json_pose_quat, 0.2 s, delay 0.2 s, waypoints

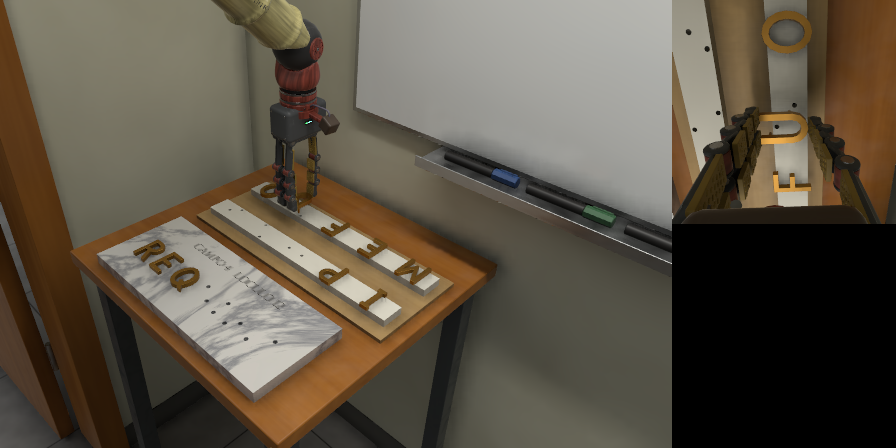R 818 -76 67, 0 0 -100, 96 -27 0, 49. Camera 16 -576 633, 73 38 -56, 48 -88 2
{"arm": {"position": [0.818, -0.076, 0.067], "rotation": [0.002, 0.797, 0.604, 0.001], "gripper": 0.049}}

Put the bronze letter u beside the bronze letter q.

{"arm": {"position": [0.747, -0.076, 0.091], "rotation": [0.001, 0.927, 0.376, -0.004], "gripper": 0.036}}
